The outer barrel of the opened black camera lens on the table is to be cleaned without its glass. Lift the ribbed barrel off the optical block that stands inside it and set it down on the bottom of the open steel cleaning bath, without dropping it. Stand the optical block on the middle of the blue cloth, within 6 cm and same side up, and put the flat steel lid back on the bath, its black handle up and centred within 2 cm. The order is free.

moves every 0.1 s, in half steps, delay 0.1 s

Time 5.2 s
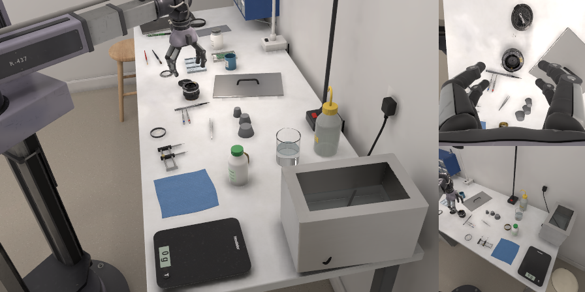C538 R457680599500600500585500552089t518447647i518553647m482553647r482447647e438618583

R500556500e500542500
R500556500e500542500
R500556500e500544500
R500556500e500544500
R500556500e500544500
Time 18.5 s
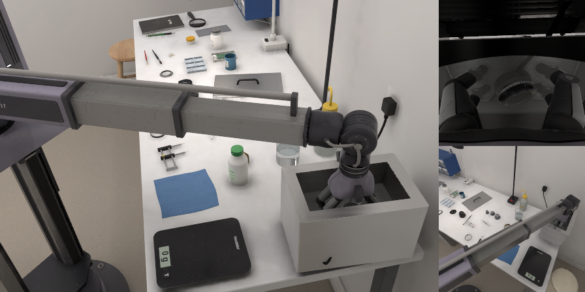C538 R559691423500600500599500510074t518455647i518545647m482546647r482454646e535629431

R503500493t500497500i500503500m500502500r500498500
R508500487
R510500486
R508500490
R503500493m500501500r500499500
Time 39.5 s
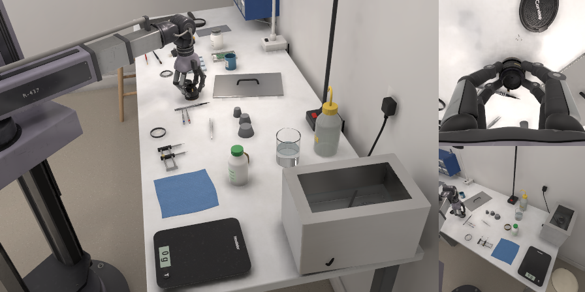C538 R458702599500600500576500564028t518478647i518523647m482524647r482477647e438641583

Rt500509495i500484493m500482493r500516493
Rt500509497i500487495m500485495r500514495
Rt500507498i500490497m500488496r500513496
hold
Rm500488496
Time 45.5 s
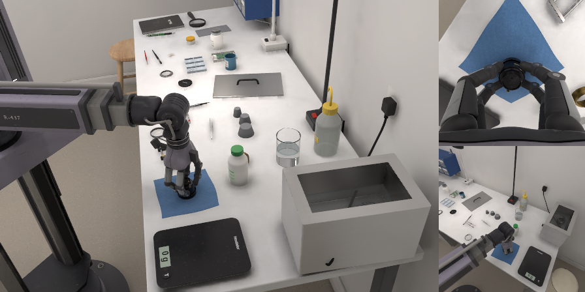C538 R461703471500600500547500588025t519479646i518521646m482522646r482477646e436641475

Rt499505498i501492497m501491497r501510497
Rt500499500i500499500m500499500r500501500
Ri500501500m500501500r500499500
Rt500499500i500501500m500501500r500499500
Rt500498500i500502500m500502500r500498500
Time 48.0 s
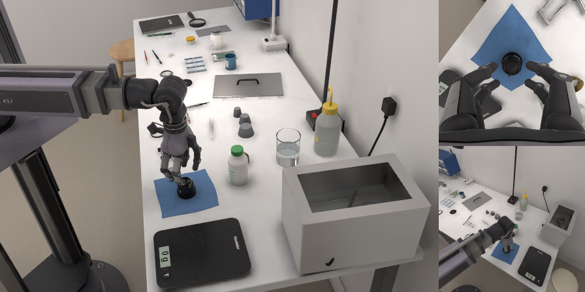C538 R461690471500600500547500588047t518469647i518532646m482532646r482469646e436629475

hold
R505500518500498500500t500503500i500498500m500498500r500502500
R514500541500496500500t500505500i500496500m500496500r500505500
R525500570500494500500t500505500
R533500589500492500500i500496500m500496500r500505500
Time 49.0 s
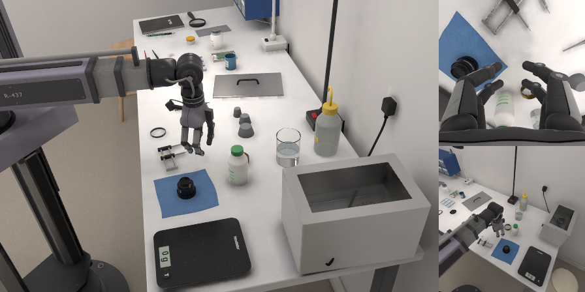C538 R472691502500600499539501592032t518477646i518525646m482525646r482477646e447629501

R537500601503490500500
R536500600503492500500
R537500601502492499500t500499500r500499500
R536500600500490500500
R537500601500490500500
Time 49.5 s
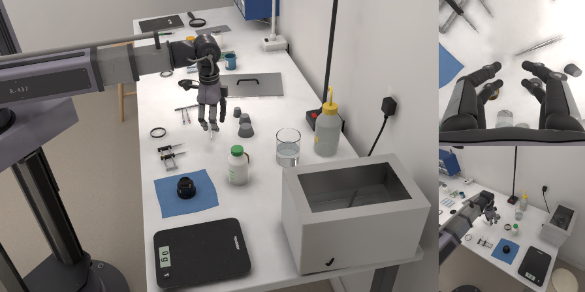C538 R482691530500600500531500595034t518475647i518525647m482525647r482475647e457629524

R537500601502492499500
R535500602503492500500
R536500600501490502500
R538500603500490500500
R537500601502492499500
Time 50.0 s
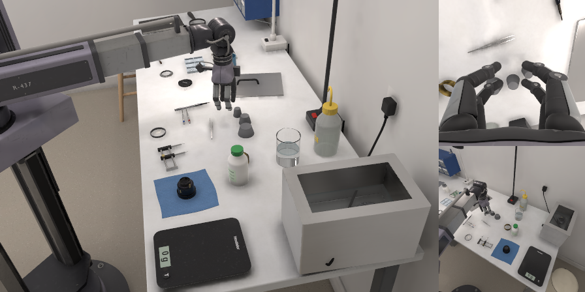C538 R492691558500600500522501598034t518475647i518525647m482525647r482475647e469629549

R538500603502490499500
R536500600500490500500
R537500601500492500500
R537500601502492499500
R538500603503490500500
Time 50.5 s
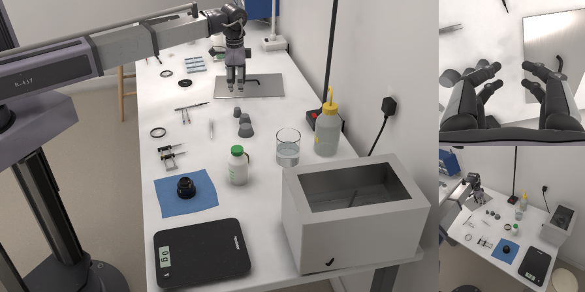C538 R501691583500600499514501599034t518475647i518525647m482525647r482475647e480629575

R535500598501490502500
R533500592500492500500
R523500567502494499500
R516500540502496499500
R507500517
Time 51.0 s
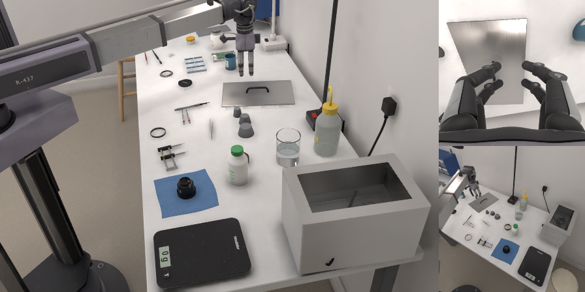C538 R511691611500600500506500600034t518475647i518525647m482525647r482475647e490629598

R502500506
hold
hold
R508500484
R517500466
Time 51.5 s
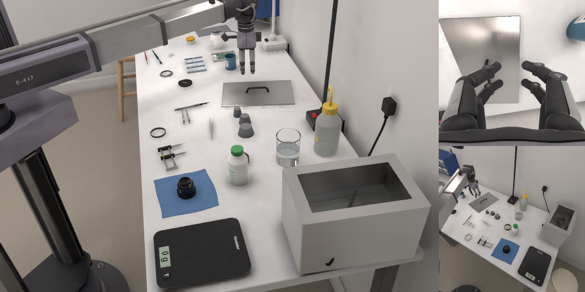C538 R512691613500600500505500600034t518475647i518525647m482525647r482475647e491629600

R528500443
R536500433
R531500444
R517500466
R507500485
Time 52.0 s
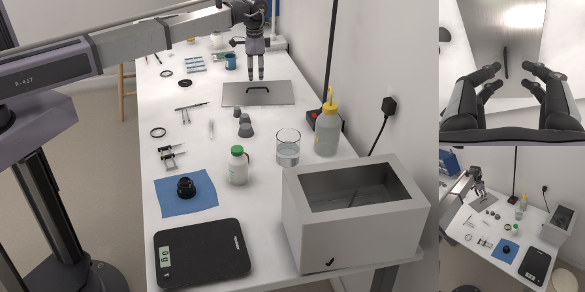C538 R519691600500600500505500600034t518475647i518525647m482525647r482475647e497629587

R503500493
hold
hold
hold
R500510500e501510502
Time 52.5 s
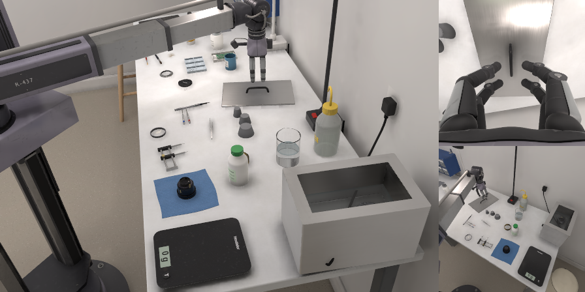C538 R520691598500600500505500600034t518475647i518525647m482525647r482475647e498629586

R500526500e501526502
R501544502e501538502
R501552502e501544502
R500552500e500544500
R499548498e500544500
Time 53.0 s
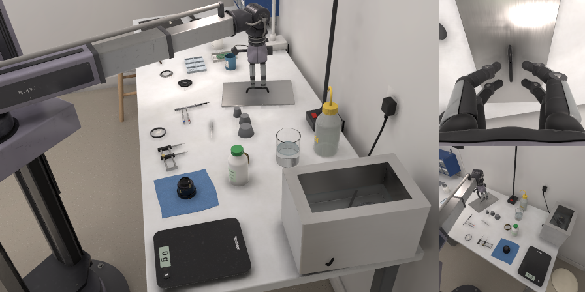C538 R520697598500600500505500600034t518475647i518525647m482525647r482475647e498637586

R500536500e500536500
R500516500
R500502500
hold
hold
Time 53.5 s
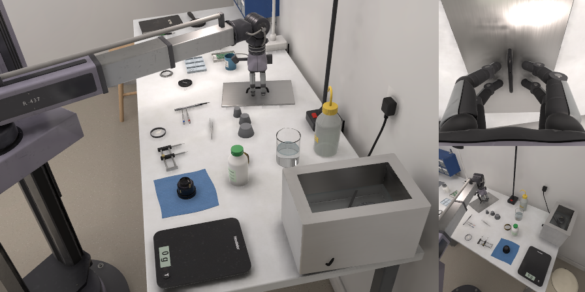C538 R520705598500600500505500600034t518475647i518525647m482525647r482475646e498644586

hold
Rt501501500
hold
Ri500501500
hold
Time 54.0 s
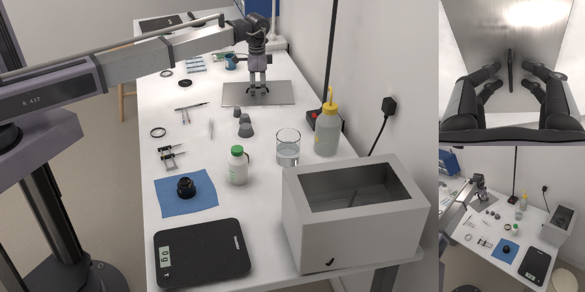C538 R520705598500600500505500600033t519475647i518525647m482525647r482475646e498644586

Rt500501499i500500501m500499500
R499502498t500505500i500495500m500495500r500505500
R498502497500498500500
R498502494t500504500i500495500m500495500
Rt500505500i500495500m500495500r500504500
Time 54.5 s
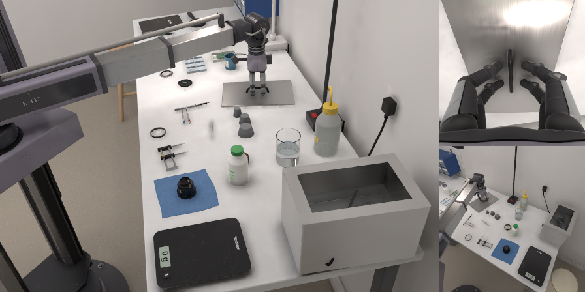C538 R520705598500600500505500600029t519478646i518524647m482523647r482477646e497644585

Ri500495500m500495500r500504500
Rr500504500
Rr500502500
Rt500505498i500493498m500493498r500507498
Rt500508498i500491497m500490497r500509497
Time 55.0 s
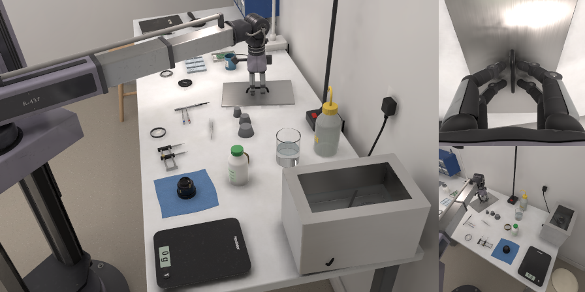C538 R519705597500600500504500600017t519483646i518517646m482517646r482483646e497644585

Ri500492497m500491497
Rt500504499i500494498m500494498r500506498
Rt500503499i500496499m500496499r500504499
R500500500m500496499
Rt500502500i500497500r500503500
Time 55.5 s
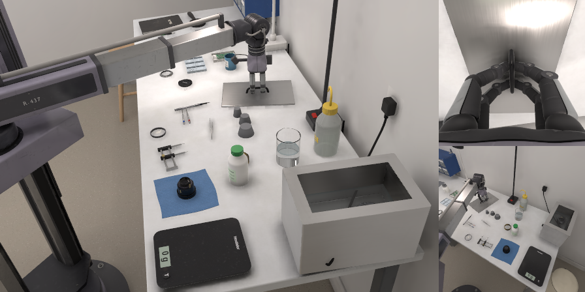C538 R519705597500600500504500600000t519492644i518508643m482508644r482492643e497644585

Rt500502500r500504499
R500496500i500497499m500496499
R500486500t500503499i500496499r500504499e501488502
R500474500m500495499r500504499e501474502
R500462500t500503499r500504499e501464502
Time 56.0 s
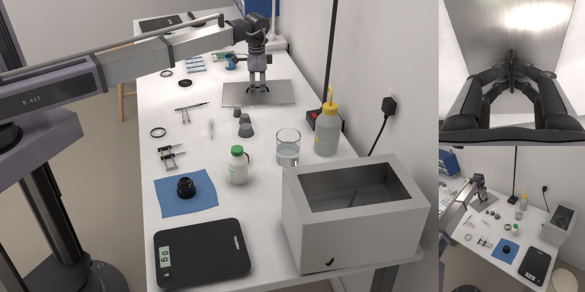C538 R519704597500600500504500600000t519493645i518507644m482506644r482493644e497643585

R500450500t500504499i500496498r500504499e501458502
R500442500i500495498e501456502
R500442500e500458500
R500440500i500494498m500496499r500504499e500456500
R500442500t500503499e500458500
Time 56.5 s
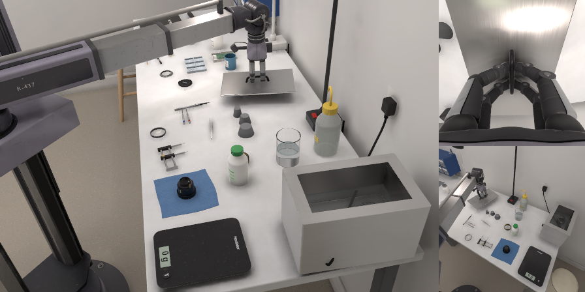C538 R519693597500600500504500600000t519494644i518506644m482505644r482494644e497631585

R500442500m500496498e500458500
R500442500i500496498r500504498e500458500
R499442498e500458500
R499442498e500458500
R500440500e501456502
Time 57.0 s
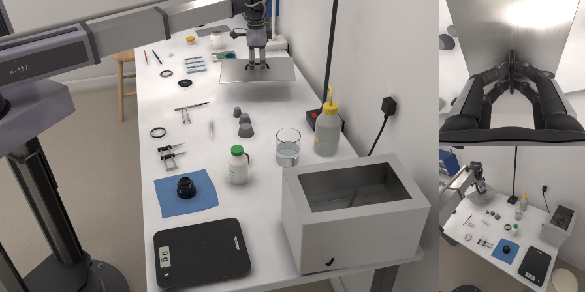C538 R520681597500600500504500600000t519495644i518504644m482504644r482495644e497619585

R500442500e501456502
R500442500e501456502
R500448500e501456502
R500458500e501460502
R498474501e501476502
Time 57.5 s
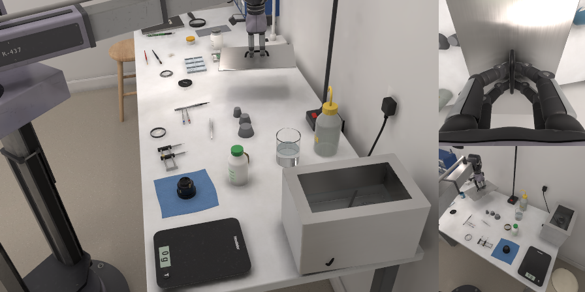C538 R519668597500600500504500600000t519495644i518504644m482504644r482495644e497606585

Re501494502
R500502500
hold
hold
hold
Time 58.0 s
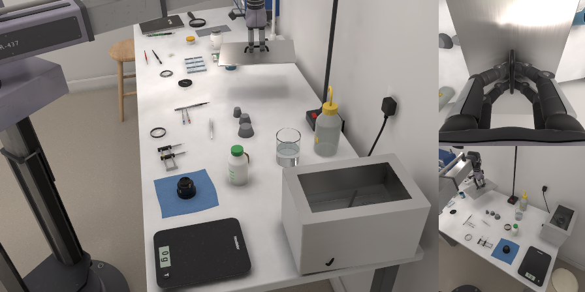C538 R519665597500600500504500600000t519495644i518504644m482504644r482495644e497603585

R499500481
R497500458
R494500429500498500500
R492500405
R491500394500498500500
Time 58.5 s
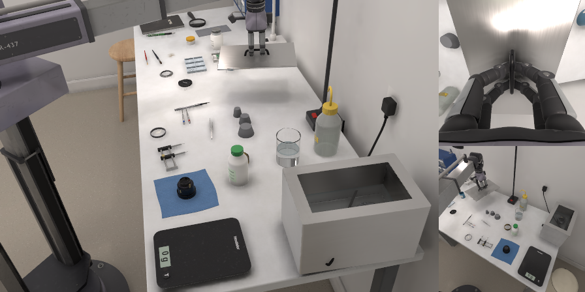C538 R519665588500600500503500600000t519495644i518504644m482504644r482495644e496603577

R490500395500496500500
R490500395498496501500
R492500395498496501500
R494500394500496500500
R495500396499496498500
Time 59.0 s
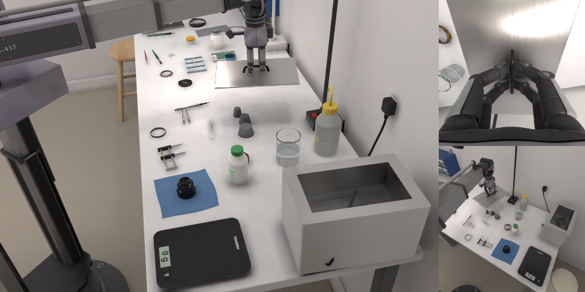C538 R517664559500600500500500600000t519495644i518504644m482504644r482495644e493603550

R495500396499496498500
R498500396500496500500
R500500395498496501500
R500500395498494501500
R500500395
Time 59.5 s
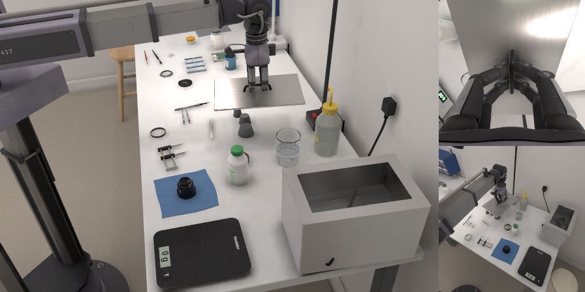C538 R516664529500600500496500600000t519495644i518504644m482504644r482495644e491603524

R502500396500496500500
R505500396499496498500
R507500392499496498500
R507500395498496501500
R510500395498496501500
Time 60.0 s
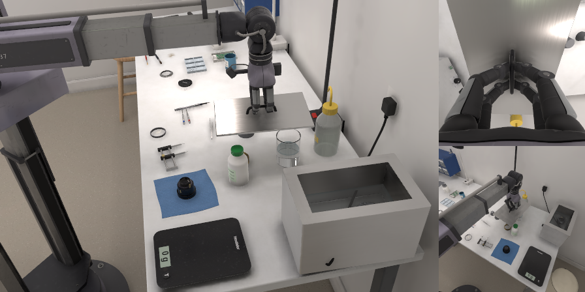C538 R517664500500600501492499600000t519495644i518504644m482504644r482495644e492603499

R513500400
R514500405
R512500430500498500500i500495498m500497499
R507500458
R503500483
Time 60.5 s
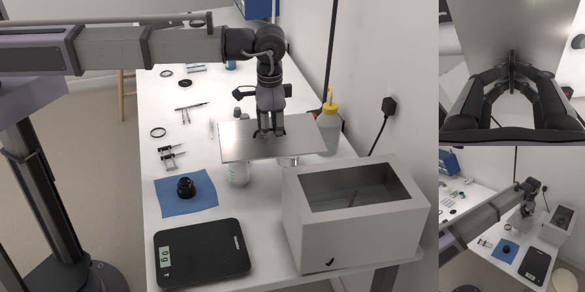C538 R520665474500600501489499599000t519495644i518504644m482504644r482495644e495603476

R501500494
hold
hold
hold
hold
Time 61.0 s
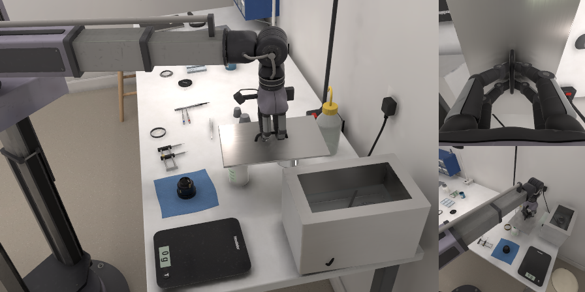C538 R521664472500600500489500599000t519495644i518504644m482504644r482495644e496603474

R500496500
R500484500e498484501
R498468501e498470501
R498462501e498462501
R500468500e498468501
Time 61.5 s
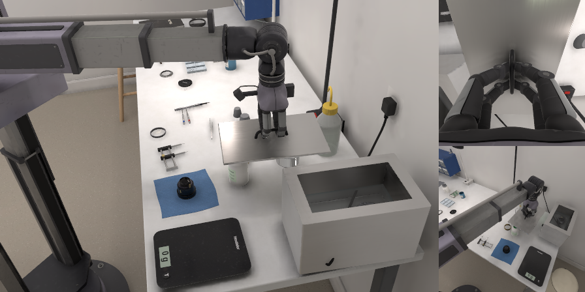C538 R521661472500600500489500599000t519495644i518504644m482504644r482495644e496600475

R500484500
R500496500
hold
hold
R511500485
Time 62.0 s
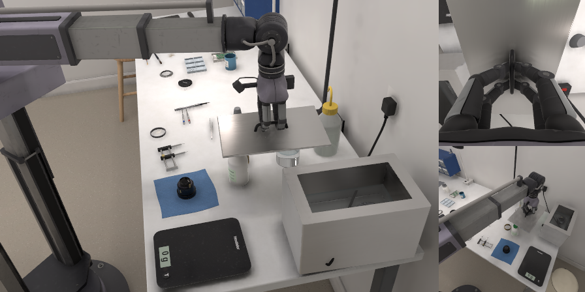C538 R521657472500600500489500599000t519495644i518504644m482504644r482495644e496595475

R525500470
R544500447
R556500431500498500500
R564500421
R566500420
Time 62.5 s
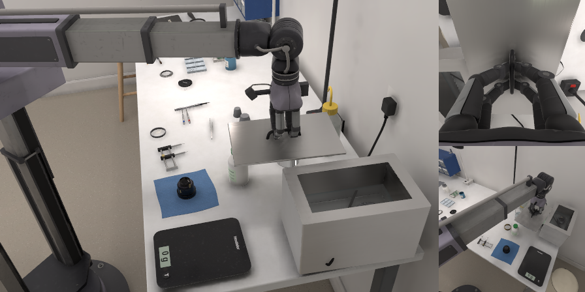C538 R527657464500600500489500599000t519495644i518504644m482504644r482495644e505595465

R562500422499498498500
R561500423
R562500422
R564500421500498500500
R562500425
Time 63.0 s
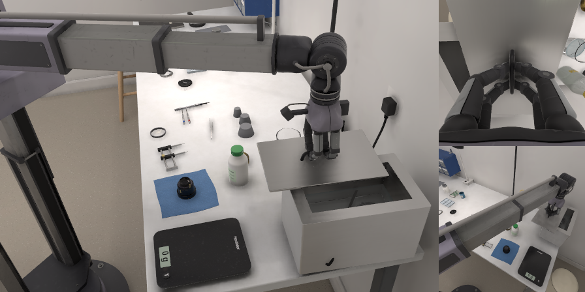C538 R545657442500600500487500599000t519495644i518504644m482504644r482495644e523595446

R556500431
R541500447
R526500467
R510500486
hold
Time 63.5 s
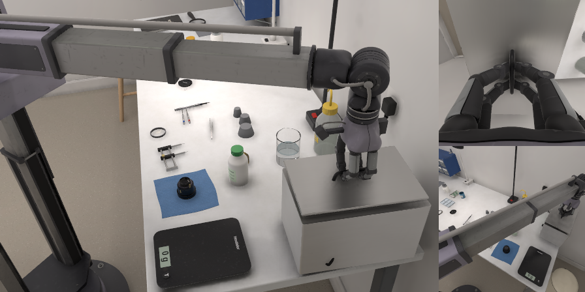C538 R560657424500600501486499599000t519495644i518504644m482504644r482495644e536595431

hold
hold
R501500502500498500500
R500508500e501510502
R500518500m500498499r500504498e501520502
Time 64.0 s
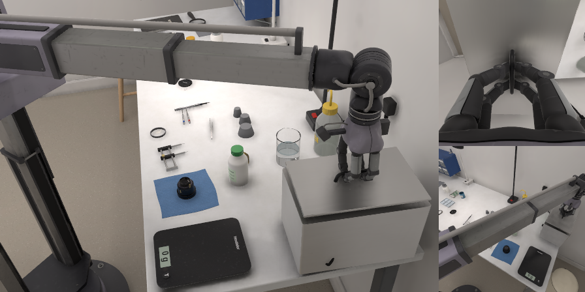C538 R561657423500600500486500599000t519495644i518504644m482504644r482495644e536595430

R500520500e501522502
R500512500e501512502
hold
hold
hold
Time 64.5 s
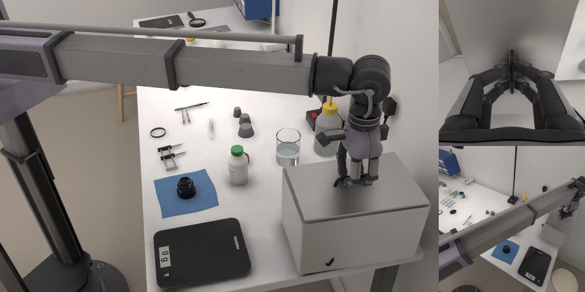C538 R561660423500600500486500599000t519495644i518504644m482505644r482495644e536599430

Ri500496498r500503499
Rt500501500i500498499m500499500r500501499
Rt500499500i500501500m500501500r500499500
Rr500499500
Rt500498500i500502500m500502500r500498500
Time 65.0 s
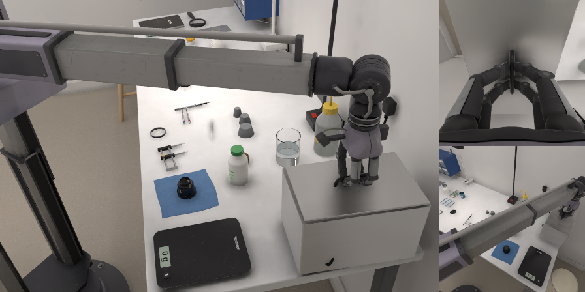C538 R561660423500600500486500599000t519495645i518505644m482505644r482494644e536599430

Rt500497500i500502500m500503500r500498500
Rt500494500i500506500m500506500r500494500
Rt500488501i500514501m500514501r500486501
Rt500488502i500514502r500486502
Ri500510502m500509502r500491502
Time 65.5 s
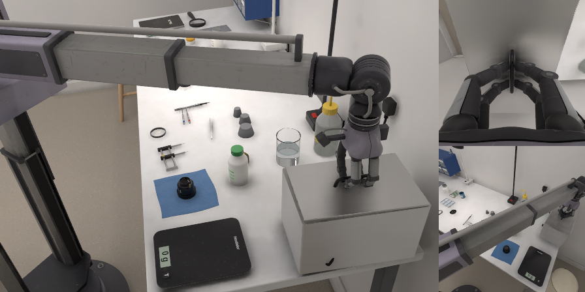C538 R561660423500600500486500599003t519490645i518509644m482510645r482490645e536599430

Rt500496501i500504501m500504501
hold
Rr500499500
Rt500499500i500502500r500498500
Rt500498500
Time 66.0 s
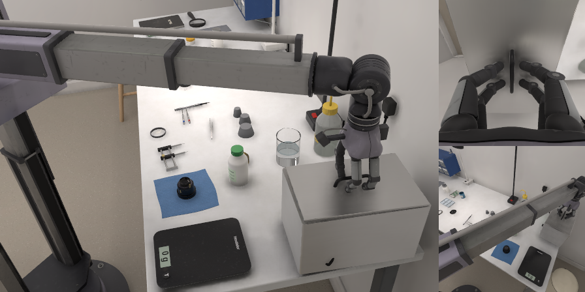C538 R560660423500600500486500599025t519480646i518521646m482521646r482480646e536599430

Ri500502501r500498501
hold
Rt499499501m500501501
R500492500t500500501e501492502
R500476500t500501500e501476502
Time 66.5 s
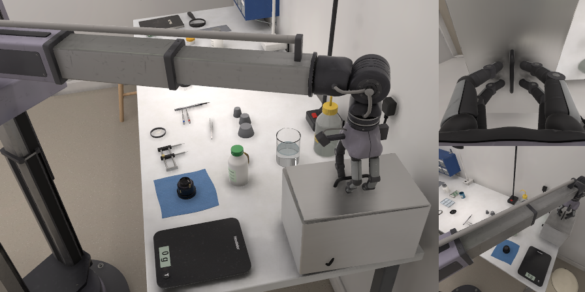C538 R560660423500600500486500599028t519478647i518521646m482521646r482479646e536599430

R500462500e501462502
R500458500i500499500r500501500e501460502
R500470500e501470502
R500486500m500500499e501486502
hold
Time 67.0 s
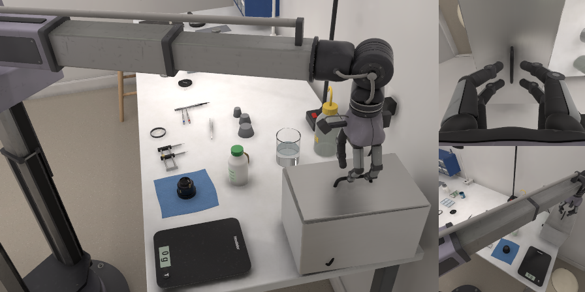C538 R560652423500600500486500599027t519479647i518522647m482522647r482478647e536590430

hold
R486502505t500497500i500502500m500502500r500498500
R468500510t500492500i500508499m500508500r500492499
R443498516t500487500i500513499m500513500r500487499
R425500521t500484500i500517500m500517500r500483500
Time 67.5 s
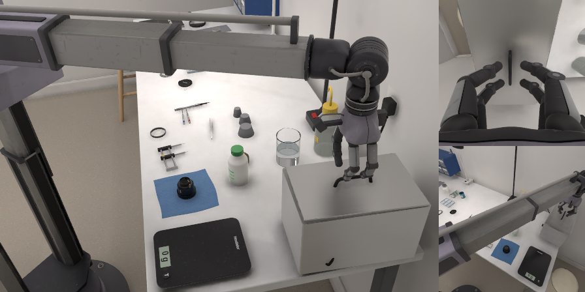C538 R557652424500600500486500599032t519475647i518524647m482524646r482476647e533590431

R417500524t500486500i500515500m500515500r500485500
R418500526
R420500525i500505500r500495500
R425500521
R445500516
